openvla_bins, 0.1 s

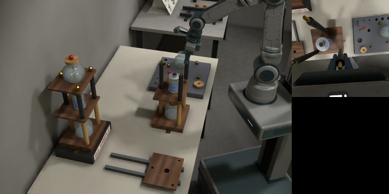R 205 -187 1795, -15 72 67, 28 -62 73, 21. Base. Camera 1325, -2 -77 -64

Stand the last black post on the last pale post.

127 129 129 128 128 128 25 128 128 128
